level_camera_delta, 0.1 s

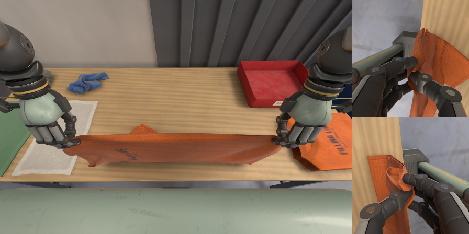R 303 372 164, 0 95 -30, 1 -30 -95, 0, tips 0 -7 145, 23 -2 144, 0 11 148, -23 -1 144. L -293 362 158, 0 95 -30, 0 30 95, 0, tips 0 8 145, 23 1 144, 0 -10 148, -23 -1 145. Base. Head 0 57. Camera 1481, 0 84 54, 100 0 0

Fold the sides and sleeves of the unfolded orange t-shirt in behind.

R501510497498500500499t500515492i500498499m500487495r500497498 L499517498498500500499t500485493i500502499m500513495r500504498 B500500500
